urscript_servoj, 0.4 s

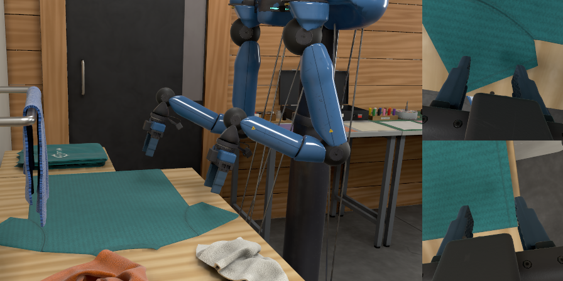R joints 18 -7 123 5 -99 -16, 425 -308 894, 30 0 -95, -1 -100 0, 56. L joints -24 -26 137 -7 -95 22, 313 143 891, 29 1 -96, 0 -100 -1, 56. Torso joints 703. Base. Camera 809 1505 1384, -33 -92 -23, -94 33 4
servoj([0.3197, -0.1231, 2.1429, 0.0944, -1.7322, -0.2786]) # right
rq_move(103) # right
servoj([-0.4168, -0.4558, 2.3938, -0.1289, -1.6661, 0.3854]) # left
rq_move(103) # left
set_torso([0.703])
set_base([0.000, 0.000, 0.0000])

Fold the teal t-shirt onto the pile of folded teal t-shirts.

servoj([0.3744, -0.2611, 2.1047, 0.1093, -1.5620, -0.3568]) # right
servoj([-0.5311, -0.5798, 2.3109, -0.1474, -1.4755, 0.5264]) # left
set_base([0.000, 0.000, 0.0002])
